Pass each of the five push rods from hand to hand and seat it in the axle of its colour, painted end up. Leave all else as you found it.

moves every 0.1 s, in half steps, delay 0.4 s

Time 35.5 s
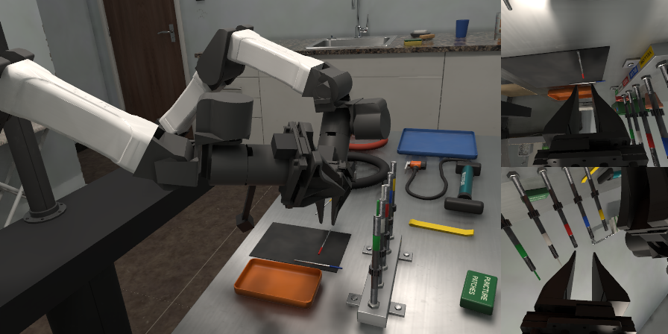C523 R531571389596521519494450586026 L527602415476575439591496460020

L490536501505500505500
L495524504
L499516502
L499514502502498501500
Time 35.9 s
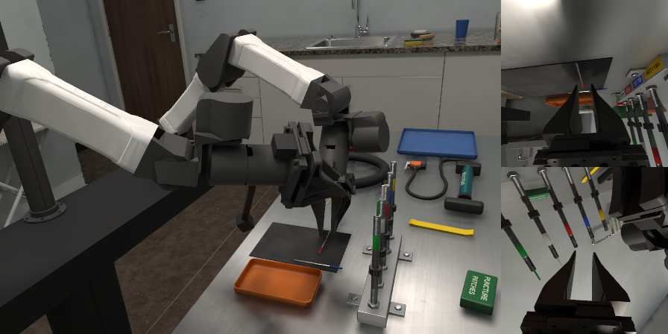C523 R531571389596521519494450586026 L526608413476575439591496459020

hold
hold
L499514502502498501480
hold
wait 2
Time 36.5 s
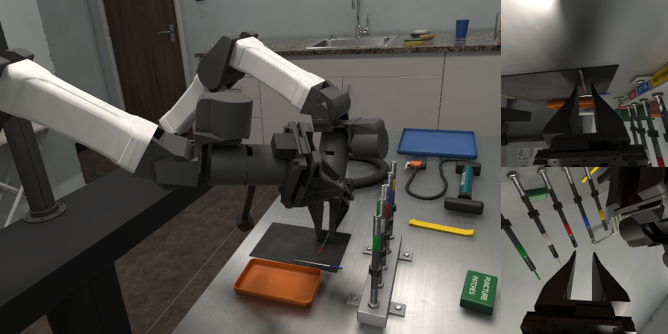C523 R531571389596521519494450586026 L525610413475575439591497459020

hold
hold
R503484503516508499500 L495494505502496506500
R503484510532514501500 L491474505499492513500
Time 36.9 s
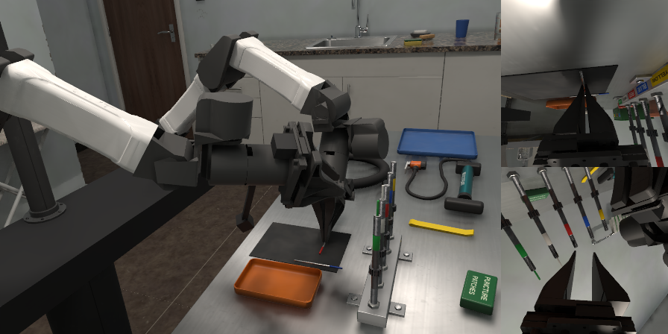C523 R531571389596521519494450586026 L525610413475575438591497460002

R499490517547520505500 L491450498494482523500
R493496525558524506500 L490428488486472533500
R488500530565528509500 L494408479478464540500
R484498532569530510500 L497396474473458545500
R483494530571530509500 L497390474469456552500
R483492528571530509500 L495388476468456555500
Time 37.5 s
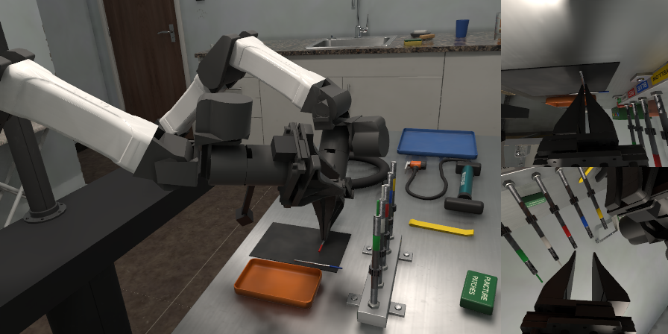C523 R530572391596522516501438579026 L525606413475573436593501464002

R483494528569530508500 L495390481468458557500
R483494528564528507500 L494396485470462556500
R486500525550522507500 L495414489477472544500
R491502519 L496436495483482530500
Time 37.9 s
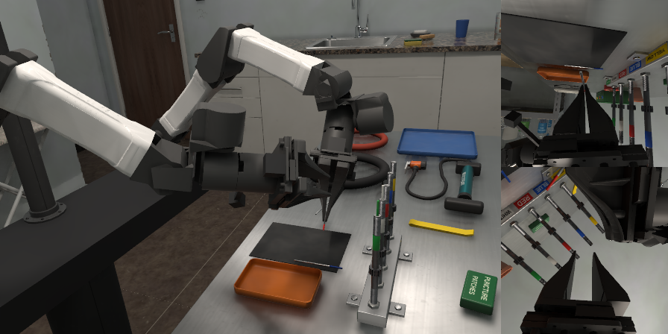C523 R527575397596525512514419557026 L526593411476560423597517482002

R497498511521510500500 L497458497
hold
hold
R502490499503502497500
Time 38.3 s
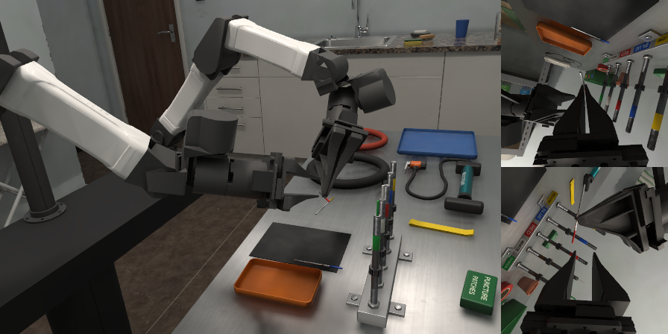C523 R524578401596528508524409534026 L526581410477546414593536494002

hold
R501492498 L499490498
hold
R504494499
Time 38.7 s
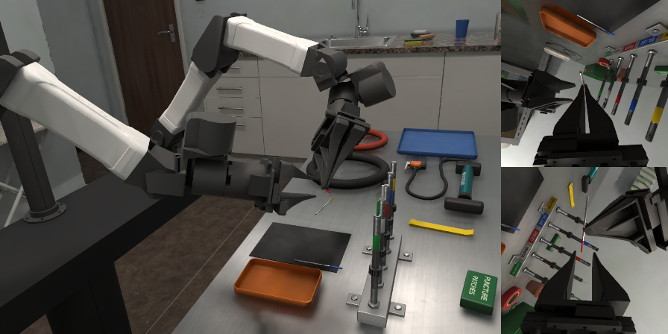C523 R523578402596529508525408530026 L525579410477544413592539496002

R513508501502504501500
R525522501503504503495
R535530500
R537532498504502505490
R529524498
R518514499
hold
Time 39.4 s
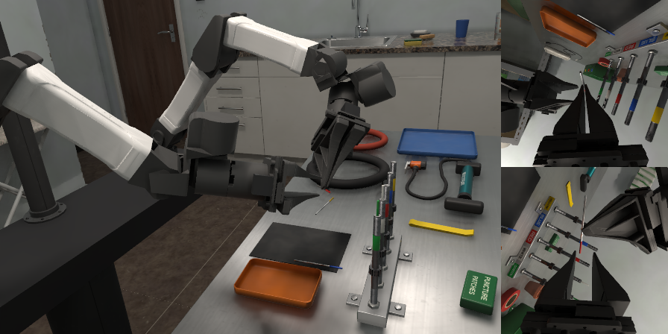C523 R526579402596528507525408529021 L525579410477544413592539496002

R502510499501500504500
hold
R500512500501500502484
hold
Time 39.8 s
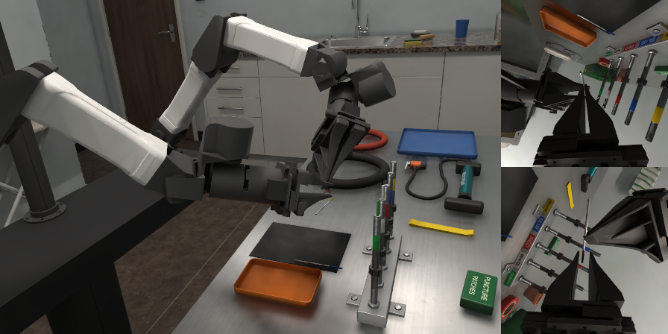C523 R530580402596528507525408529016 L525579410477544413592539496002

R500510500
hold
R500506500502500501500
hold
hold
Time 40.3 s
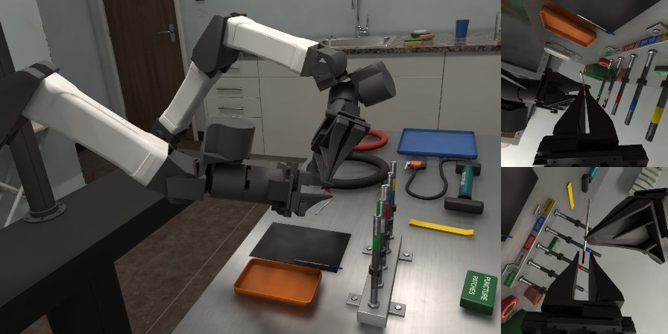C523 R530581402596529507526408529016 L525579410477544413592539496002

hold
L499490498496500501518
hold
hold
L499492498
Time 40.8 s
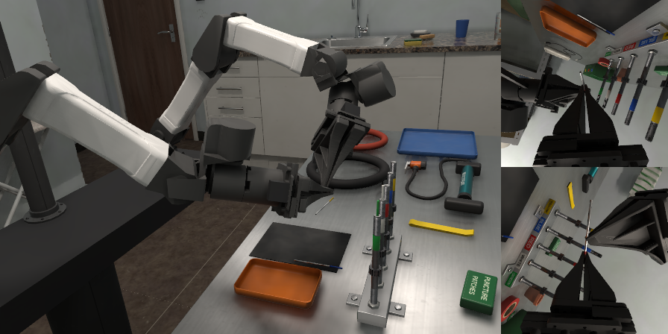C523 R530581402596529507526408528002 L525579410477544413592539496002

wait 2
R501510502494496502500 L496494509501500502500
R501512504484490502500 L495496518504500505500
R509506502469484500500 L506496527510492507500
R518498497453478497500 L518494534519484509500
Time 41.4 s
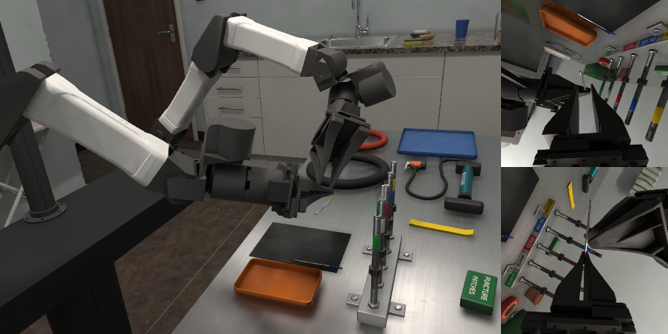C523 R530581402596529507526408528002 L525579410477543413592539495020

R527486486437472491500 L533494534527472509500
R533476478423468486500 L543498534534462509500
R536466471416466482500 L547508528538450510500
R535458469412466481500 L553514525538442510500
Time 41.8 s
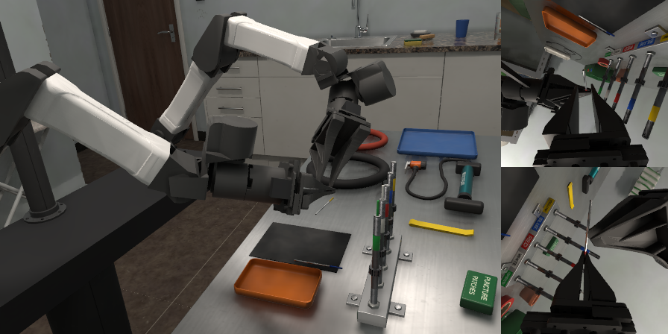C523 R532580402596528509523410537002 L526578413478545413591541498020

R534456467411468479500 L554514522538436508500
R534452465411470479500 L558512521533432507500
R533450464411472479500 L559510519531430506500
R531448462410474478500 L559508519526428505500
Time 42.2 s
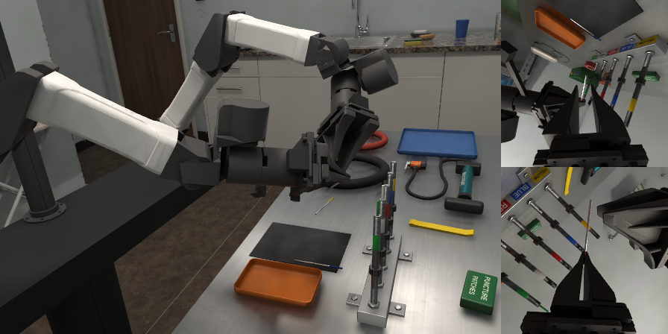C523 R538572399597521512508425566002 L532578416491556418588543519020

R526446459412478477500 L561504518522426504500
R522446460419480477500 L561500518517424501500
R519458464432484482500 L561494518513424501500
R515472471446488486500 L561490518510426497500
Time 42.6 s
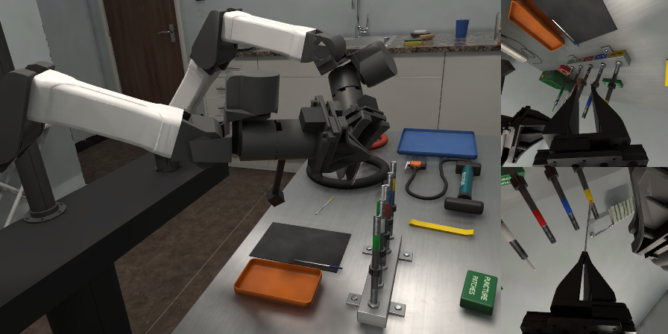C523 R544560393598513516491456589002 L538580418510568427577541549020

R511498480 L557486517505432496500
R507520490482496501500 L551486517503440495500
R505526495 L537486512501456496500
R501524498
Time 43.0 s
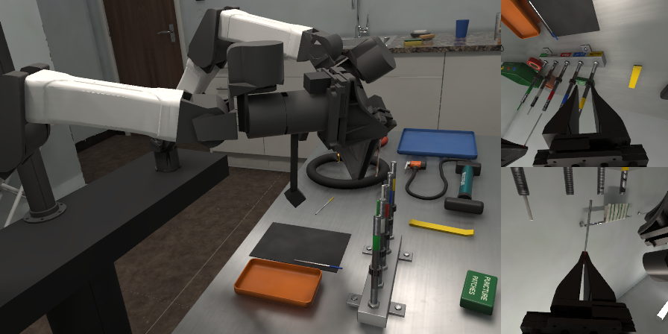C523 R548550388598506520481488598002 L545580421530574440557537574020

L515490502
hold
R500512500
hold
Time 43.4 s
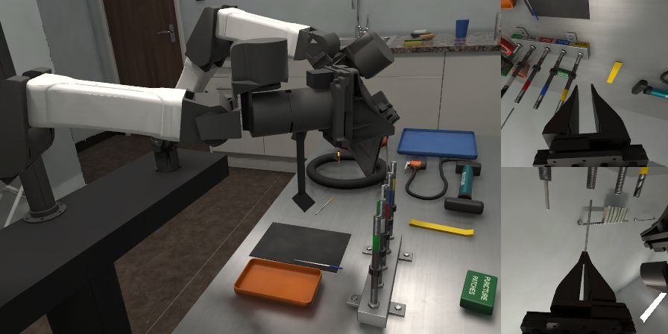C523 R549551386598506520480496598002 L550579423543575449539535585020

hold
R501512498499502504500
R500512494499504504500
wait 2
R501520496499502504500
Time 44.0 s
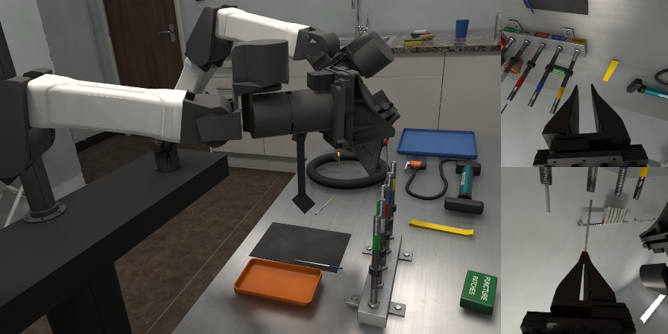C523 R549551386598507520480496598002 L550579423545575451536535586020

R501528498500502506500
R504536499498502509500
R504542499
R501534498
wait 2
R496510499499500504500
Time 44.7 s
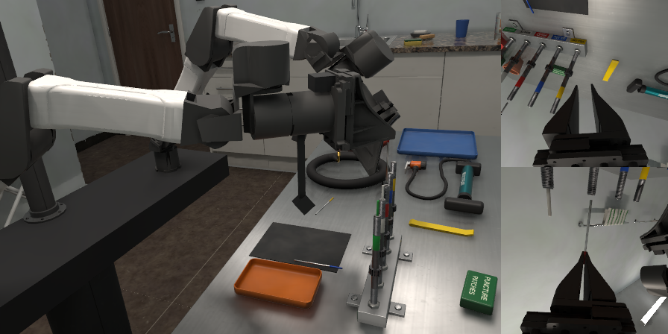C523 R549553386598508519481495598002 L550579423545575451536535586020

R495494504501498502500
R493492504
R494494502
R496506501499500504500
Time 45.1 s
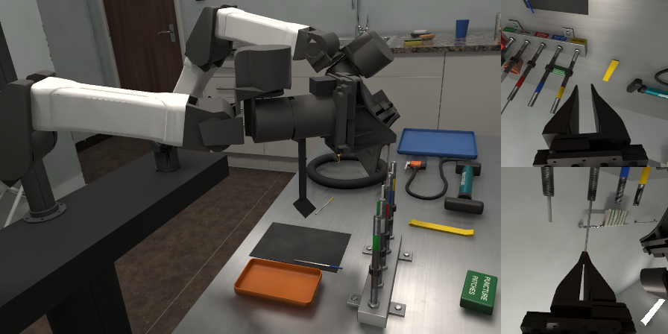C523 R549553386598507520481496598002 L550579423545574451536535586020

R500518500500500506500
R500528500
R500534500500500508500
R500534500
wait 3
R496518501499498504500
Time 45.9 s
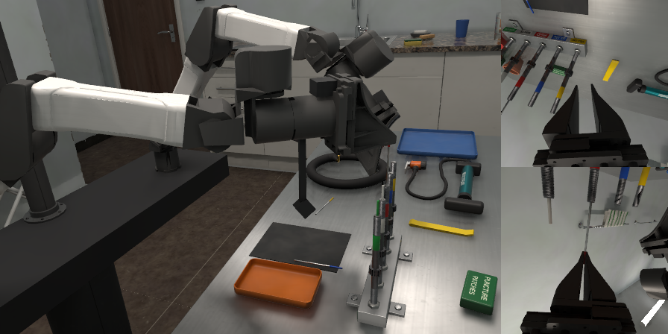C523 R550555387598509520481495598002 L550579423545574451536535586020

R494520502
R494532502501496502500
R494542502
R497558503
R497566505501498502500
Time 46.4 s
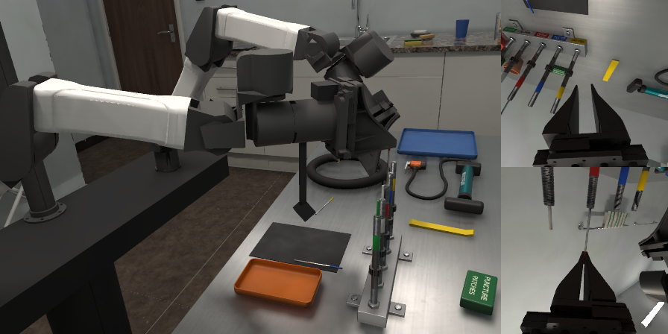C523 R550556386598509520481495598002 L550579423545574451536535586020

R499564504
R499566504
R499564502
R499548502
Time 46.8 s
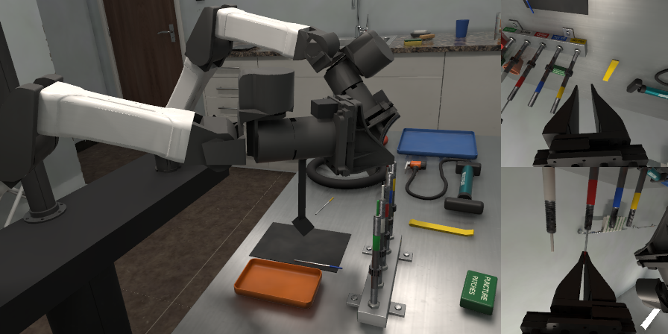C523 R549563386598509520480496598002 L550579423545574451536535586020

R498534501
hold
hold
R499516502499498504518
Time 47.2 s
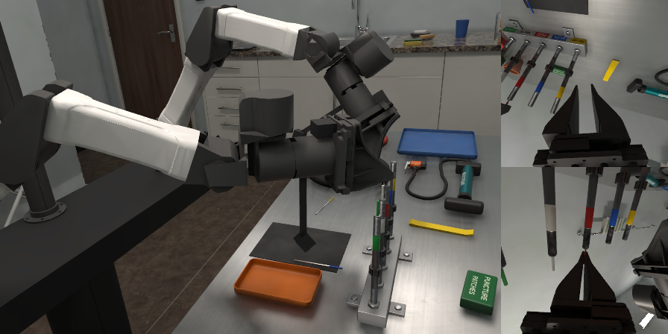C523 R549569386598509520480496598002 L550579423545574451536535586020

R501508502501498502500
R501506502
hold
hold
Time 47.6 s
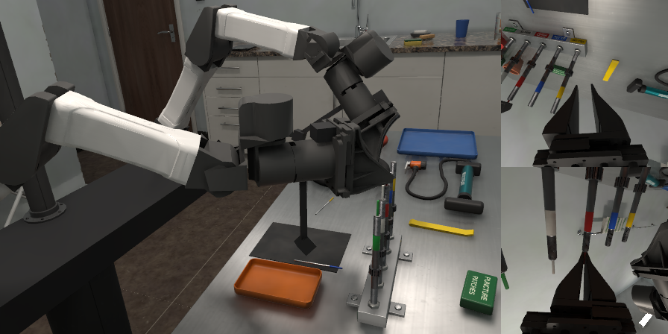C523 R549570386598508520480496598011 L550579423545574451536535586020

hold
hold
hold
R496492501499498498500 L497504511502484508500
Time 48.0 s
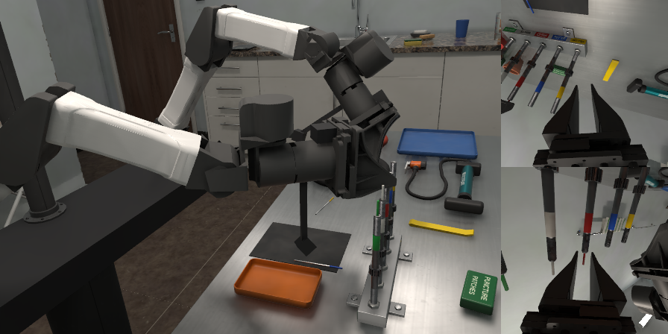C523 R549569386598508520480496598020 L550579423545574451536535586020

R494478500500498494500 L488518522505468519500
R487472497 L476530534508450529500
R480466495498496492500 L464540541512436536500
R470466490496496493500 L457548547515426539500
R460480482495494497503 L455546552517418539500
R452498476492492502500 L456544558520412534500
R446512472491492505500 L455544563523410529500
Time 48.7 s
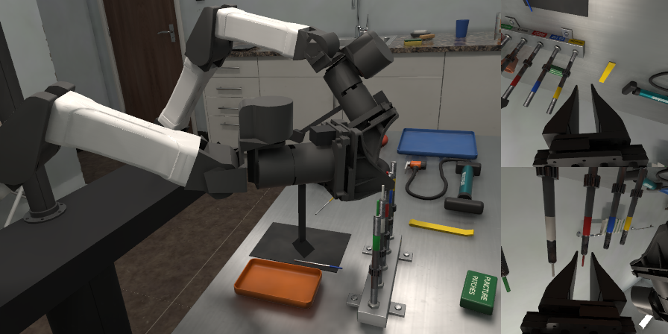C523 R548570386597509521480495598020 L549581425546578457524536590020

R443526468490490507500 L456540566525408524500
R441536467490488509500 L459534570526408518500
R440538465491488511500 L462528573528410511500
R441536467493490510503 L463526575530410504500
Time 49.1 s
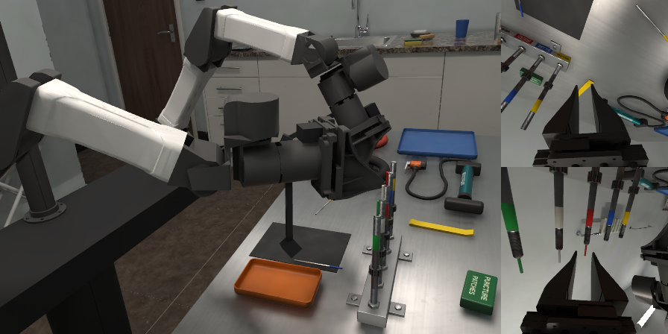C523 R542569383597511522478497598023 L544588430542588478487530595020

R446530470494490508500 L465520576532414497500
R453526474496492507500 L471518573531420491500
R465516479497494503500 L479522564528434488500
R475508486496496501500 L488530551521450488500
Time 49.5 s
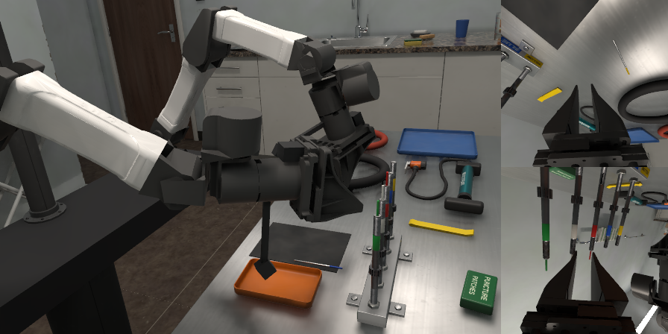C523 R533577377595519524476498597025 L538594438537593504450516585020

L496532537516468491500
L500530523509482493500
L504522513
L504514507501496498500
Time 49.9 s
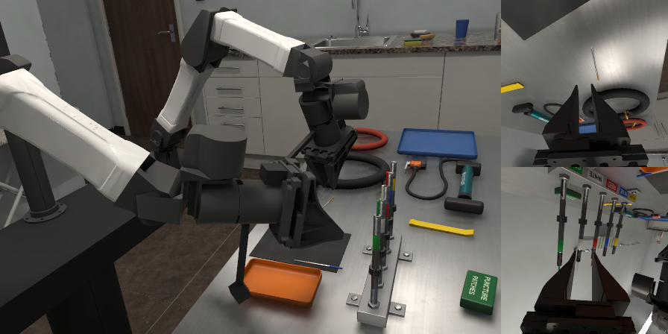C523 R525583372593526526474498596026 L533598447532590528424507565020

hold
hold
L517522495498502494500
L525540493497504490500
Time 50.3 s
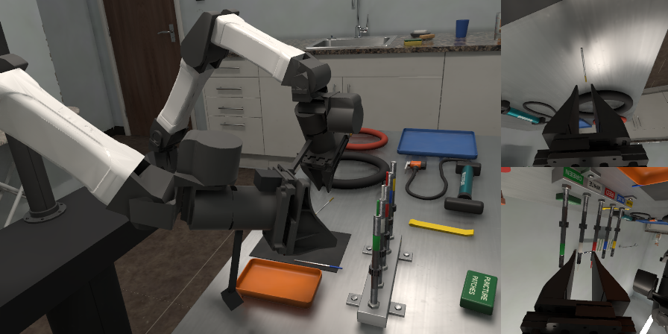C523 R524584372593527526473498596026 L532602451531588536419505558020

L519550501498504494500
L507548510502502499500
L501540512505502503500
L497534511505502505500
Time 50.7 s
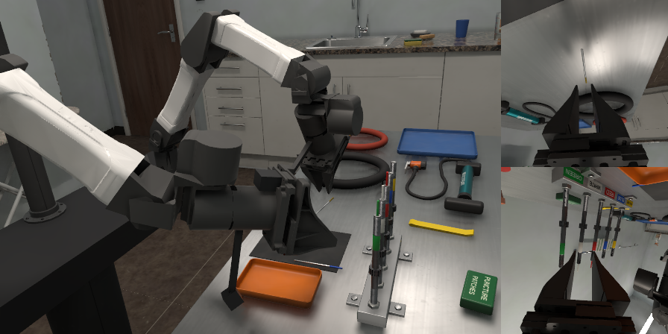C523 R524584372593527526473498596026 L533603451531588535418506558020

hold
L499514504
hold
hold
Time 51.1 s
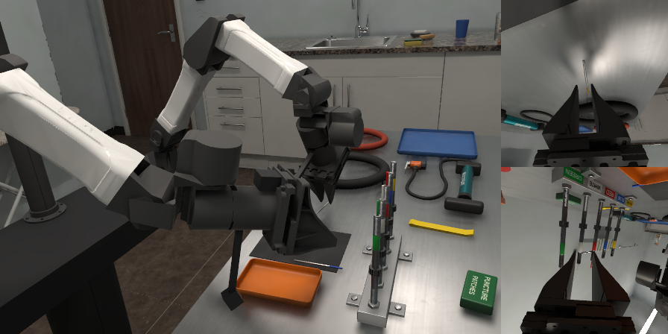C523 R524584372593527526473498596026 L533610452531588536419505558020

L499510504502502501480
hold
hold
hold
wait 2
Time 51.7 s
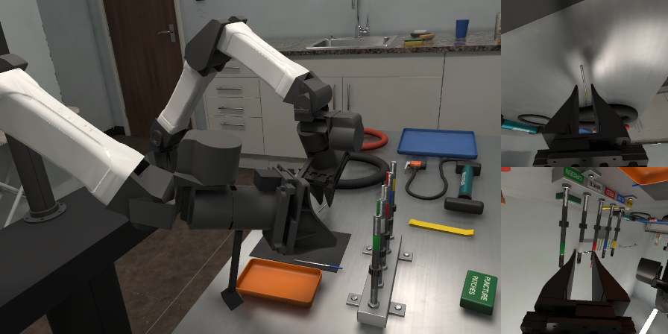C523 R524584372593527526473498596026 L533611452530588536419504559009

L497496503502500501500
L490484501
L483474484503506503500
L477468463501516504500
L464474425501528502500
L449484392499540502500
L439494364498550501500
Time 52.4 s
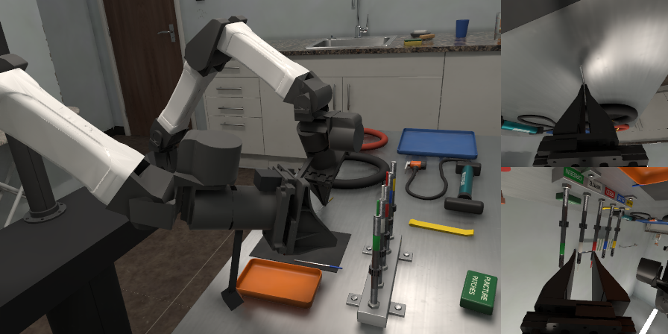C523 R524584372593527526473498596026 L532610451530588536420503559002

L435500352496552499500
L436508362496548499500
L441512381495542497500
L456518417
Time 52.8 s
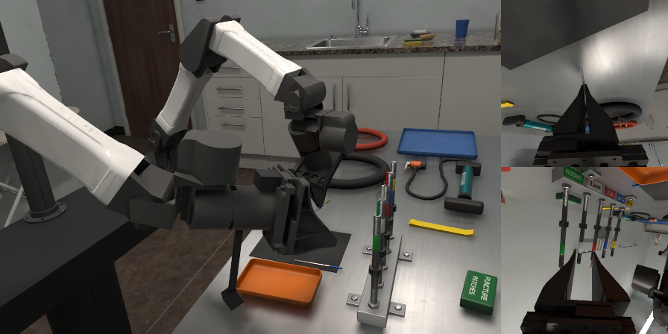C523 R524584372593527526473498596026 L526607437536588530430504571002

L472524452498518499500
L485524477500510500500
L494520493501506502500
L496516499
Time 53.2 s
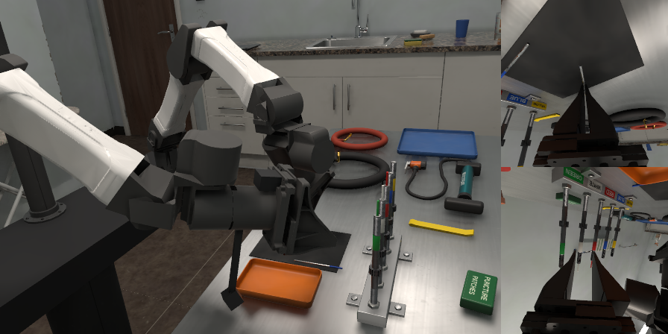C523 R524584372593527526473498596026 L517608419543588520447506585002

L498510501501502502500
hold
hold
L498510501501500502518
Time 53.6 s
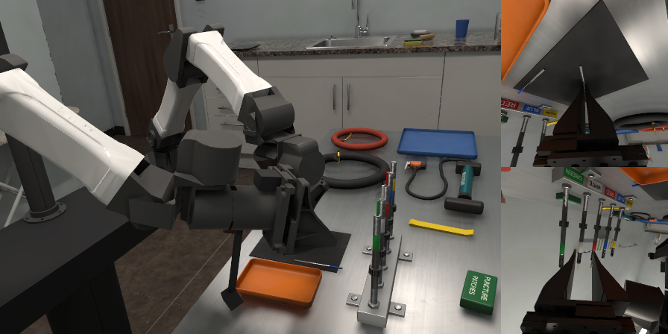C523 R524584372593527526473498596026 L515610416543588519450506586002

hold
hold
hold
hold
hold
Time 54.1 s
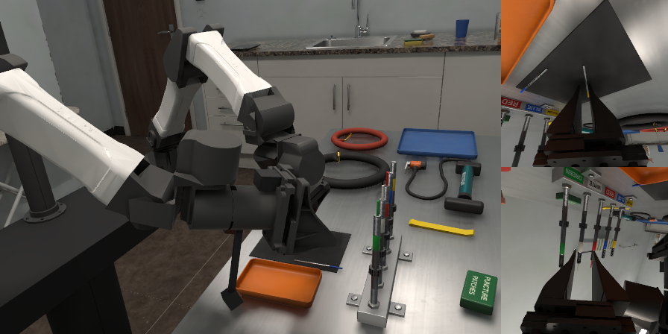C523 R524584372593527526473498596026 L516610415545588517450509586019

R497522503506512515500 L489500512506502507500
R491554507512524534500 L485488515505506509500
R494578516517540551500 L481478520504510515500
R492596529518550564497 L477472523500514523500
R483602542516560572500 L475466530495522533500
R469596546511566574500 L474466539489528543503
R451588547502572572500 L472464547481534549500
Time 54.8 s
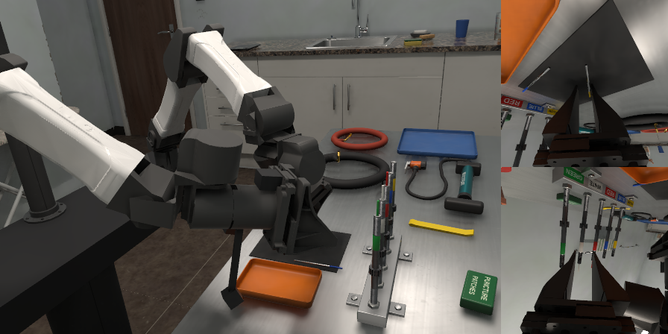C523 R525584373593529524477496597026 L515610416544588518451507587020

R434578546495574570500 L472462556473540551500
R423564545486572560500 L473458558464542550500
R423552543479566552497 L477454557459540545503
R434544537479552537500 L479454552458538537500
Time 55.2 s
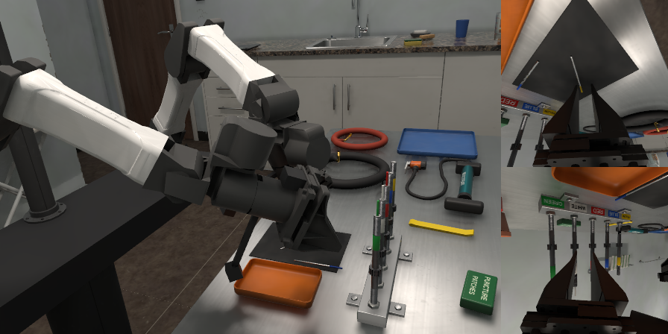C523 R527593382586551508500485599023 L514605421534593513455504589023

R452540528482538526500 L483456544460532528500
R471536516487524514500 L487464535470522519500
R491528507493514506500 L491474527480512512500
R500518500496508501500 L494484516
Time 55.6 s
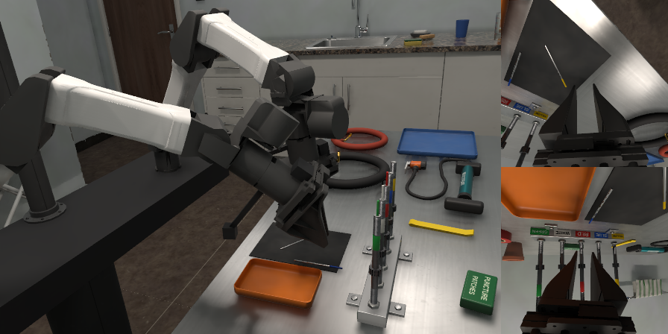C523 R523598394572568484529491595020 L514599431514599496466508594026

hold
hold
L494494500
R501506498500502500500
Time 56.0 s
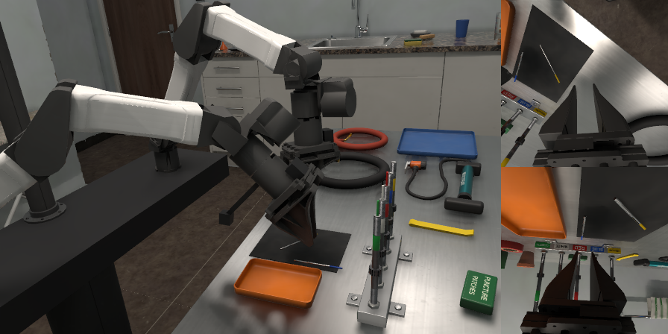C523 R520602398565571474540498592020 L513595437504598482473518594026

R508514498499498498500
R514524498501496498500
R515538496499496498500 L496496501
R514548492500496500500
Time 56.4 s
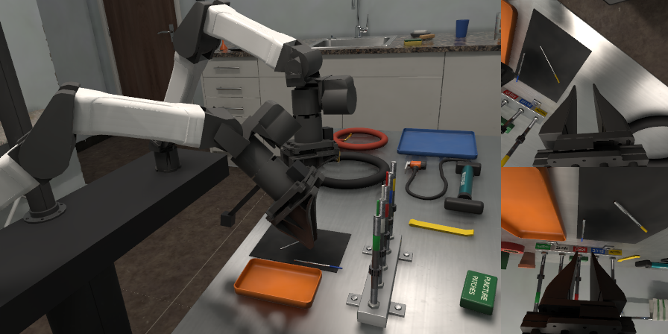C523 R520603398565571473540498592020 L513595438503598481473519594026

R512544492
R511534495
R508526498500498500500
R506522500500498500500
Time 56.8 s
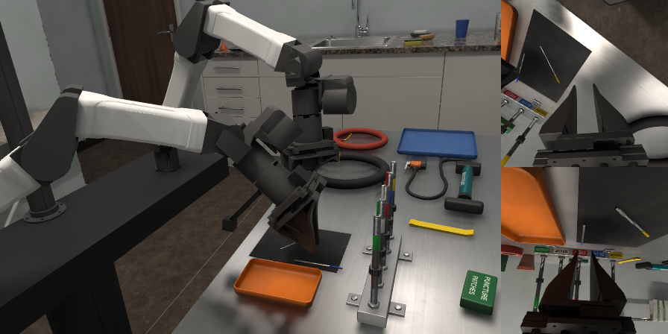C523 R521607397565571473540498592020 L513594438503598481473519594026

hold
R502512501
hold
hold
